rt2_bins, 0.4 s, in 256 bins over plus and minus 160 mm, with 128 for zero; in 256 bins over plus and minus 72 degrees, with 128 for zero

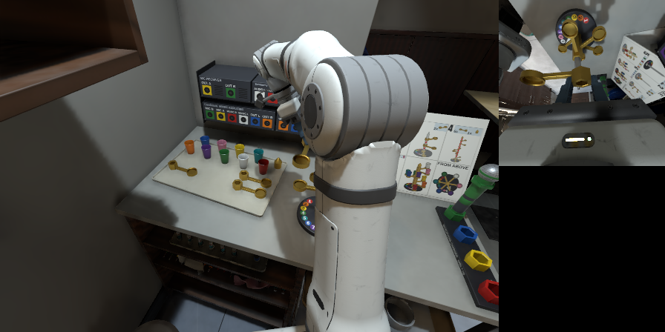R 522 -83 291, -28 -49 -82, 87 -49 0, 33. Base. Head -6 39. Camera 9 141 621, 77 -8 -63, -11 -99 0

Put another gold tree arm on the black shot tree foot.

0 90 81 135 128 128 93 255 128 128 128 128 128
